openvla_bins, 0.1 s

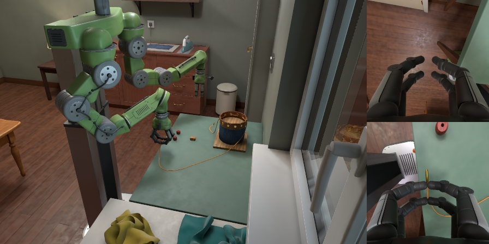R -106 105 1415, 0 87 49, 96 14 -24, 0, tips 18 -8 130, 18 7 131, -18 6 131, -18 -7 131. L 108 -186 1855, 0 87 49, -14 49 -86, 14, tips 19 15 146, 18 -15 147, -18 -16 146, -18 16 147. Base. Camera 1638, 0 -87 -49

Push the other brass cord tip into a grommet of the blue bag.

136 118 121 131 123 123 0 128 128 128 128 128 128 128 128 128 128 128 128 127 128 128 128 128 128 29 128 128 128 128 128 128 128 128 128 128 128 128 128 128 128
